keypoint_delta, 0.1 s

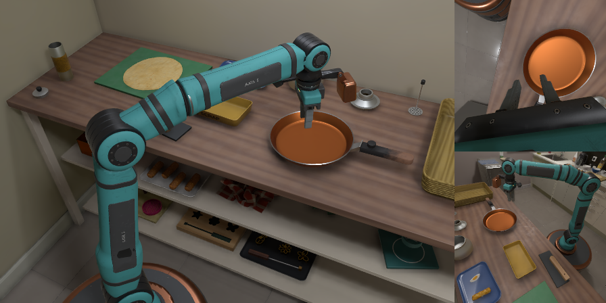R 174 840 1048, 0 100 0, -12 0 99, 40. Camera 1034, -5 67 74, 100 7 0

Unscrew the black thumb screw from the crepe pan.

R551514504469499504534499494
